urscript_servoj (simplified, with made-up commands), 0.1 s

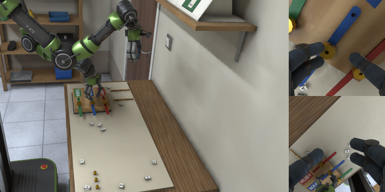R joints 9 37 99 29 -107 131, 663 -276 438, 10 -14 -99, -60 -80 5, 36, tips 0 -27 145, 12 26 146, -12 26 146. L joints -42 14 76 -38 -78 -102, 491 -58 99, 0 -2 -100, 86 52 -1, 35, tips 0 26 145, 12 -25 146, -12 -25 147. Torso joints 838. Base. Camera 322 -1465 957, 28 82 -51, 96 -27 10
right: servoj([0.1526, 0.6459, 1.7285, 0.5147, -1.8632, 2.2860])
right: rq_move(182)
right: set_thumb([0.000, -0.027, 0.145])
right: set_index([0.012, 0.026, 0.146])
right: set_middle([-0.012, 0.026, 0.146])
left: servoj([-0.7299, 0.2366, 1.3279, -0.6677, -1.3665, -1.7876])
left: rq_move(185)
left: set_thumb([0.000, 0.026, 0.145])
left: set_index([0.012, -0.025, 0.146])
left: set_middle([-0.012, -0.025, 0.147])
set_torso([0.838])
set_base([0.000, 0.000, 0.0000])

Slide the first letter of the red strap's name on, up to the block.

right: servoj([0.1525, 0.6465, 1.7272, 0.5146, -1.8626, 2.2857])
right: set_middle([-0.012, 0.025, 0.146])
left: servoj([-0.6745, 0.3315, 1.2287, -0.6793, -1.6680, -1.3825])
set_base([0.000, 0.000, 0.0001])
